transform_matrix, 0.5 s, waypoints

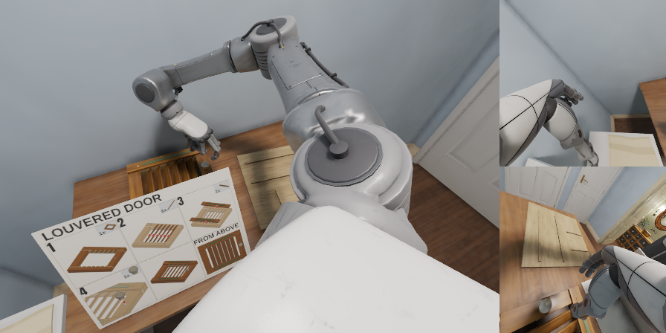R 517 -380 173, 0 0 -100, -98 -21 0, 64, tips 12 11 134, 26 91 135, 7 91 135, -11 43 71. L 583 305 578, 0 0 -100, -100 0 0, 104, tips 9 10 133, 25 -112 135, 6 -113 135, -11 -113 131. Base. Head -54 50. Camera 102 -62 691, 38 -52 -77, -81 -59 0
right matrix: 0.211 -0.977 0.002 0.517 -0.977 -0.211 0.004 -0.380 -0.004 -0.003 -1.000 0.173; gripper: 0.064; thumb: 0.012 0.011 0.134; index: 0.026 0.091 0.135; middle: 0.007 0.091 0.135; ring: -0.011 0.043 0.071
left matrix: 0.000 -1.000 -0.002 0.583 -1.000 0.000 0.000 0.305 0.000 0.002 -1.000 0.578; gripper: 0.104; thumb: 0.009 0.010 0.133; index: 0.025 -0.112 0.135; middle: 0.006 -0.113 0.135; ring: -0.011 -0.113 0.131
base: 0.000 0.000 0.000
head: -0.941 0.870

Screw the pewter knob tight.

done
